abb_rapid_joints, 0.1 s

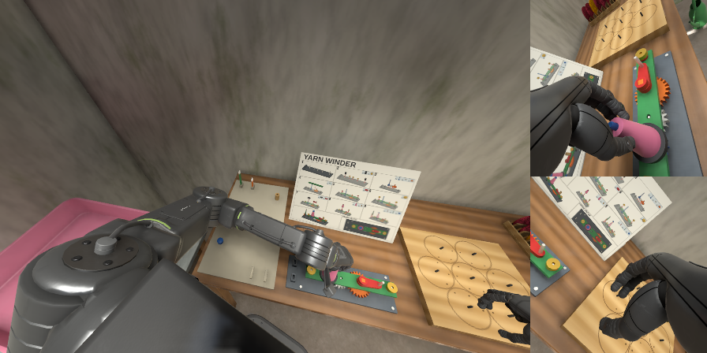R joints 25 100 -51 122 80 -26 5, 403 -371 213, 1 0 -100, 90 43 1, 33, tips 12 16 104, 20 62 105, 5 62 105, -9 34 55, -18 33 50. L joints 48 25 -86 117 23 -67 49, 376 -61 124, 0 -2 -100, -71 71 -1, 18, tips 12 -22 104, 20 -52 105, 5 -54 105, -8 -36 47, -18 -35 42. Torso joints 807. Base. Camera 123 37 699, 61 34 -72, 49 -87 0
T_ROB_R: MoveAbsJ [25.4,99.7,-51.2,122.1,80.4,-26.4,4.7], vmax, fine, tool0;
T_ROB_R: g_MoveTo 33.3;
T_ROB_R: Set_thumb [12.0,16.4,104.0];
T_ROB_R: Set_index [19.7,62.1,104.9];
T_ROB_R: Set_middle [5.3,62.4,104.9];
T_ROB_R: Set_ring [-8.7,34.0,55.4];
T_ROB_R: Set_little [-18.2,33.0,50.0];
T_ROB_L: MoveAbsJ [48.3,24.9,-85.8,117.0,23.1,-67.0,48.9], vmax, fine, tool0;
T_ROB_L: g_MoveTo 18.4;
T_ROB_L: Set_thumb [11.5,-22.1,104.2];
T_ROB_L: Set_index [19.6,-52.0,104.8];
T_ROB_L: Set_middle [4.8,-54.3,105.1];
T_ROB_L: Set_ring [-8.5,-36.0,46.8];
T_ROB_L: Set_little [-18.3,-35.3,42.3];
Set_torso [807.5];
Set_base [0.0,0.0,0.0];

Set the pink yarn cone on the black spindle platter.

T_ROB_R: g_MoveTo 33.5;
T_ROB_R: Set_thumb [12.1,16.6,104.0];
T_ROB_R: Set_index [19.6,62.1,104.9];
T_ROB_R: Set_middle [5.3,62.4,104.8];
T_ROB_R: Set_ring [-8.8,33.8,54.6];
T_ROB_R: Set_little [-17.9,33.0,50.1];
T_ROB_L: MoveAbsJ [48.3,24.9,-85.8,116.9,23.0,-66.9,48.9], vmax, fine, tool0;
T_ROB_L: g_MoveTo 4.5;
T_ROB_L: Set_thumb [10.6,-22.2,104.2];
T_ROB_L: Set_index [19.6,-51.0,104.8];
T_ROB_L: Set_middle [4.8,-53.3,105.1];
T_ROB_L: Set_ring [-8.9,-35.5,47.3];
T_ROB_L: Set_little [-18.0,-35.3,42.3];
